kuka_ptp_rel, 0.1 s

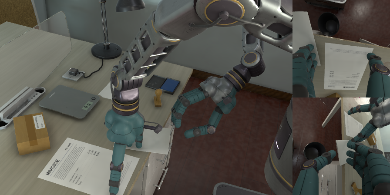R joints 50 73 32 144 -9 -48 -53, 509 14 84, 56 54 -63, 77 -5 64, 40, tips 0 -36 232, 37 34 235, 0 33 235, -37 34 235. L joints 13 56 10 98 -58 38 -40, 679 227 33, -1 6 -100, -12 99 6, 202, tips 0 119 232, 37 -118 235, 0 -116 234, -37 -117 235. Torso joints 150. Camera 421 987 923, 20 -78 -60, -95 -30 7

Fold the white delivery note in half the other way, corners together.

R: PTP_REL {A1 0.08, A2 0.36, A3 -0.31, A4 0.19, A5 -0.52, A6 -0.54, A7 -0.16}
R: GRIP(40.6)
L: PTP_REL {A1 0.36, A2 0.18, A3 0.41, A4 -0.54, A5 -0.54, A6 0.22, A7 -2.87}
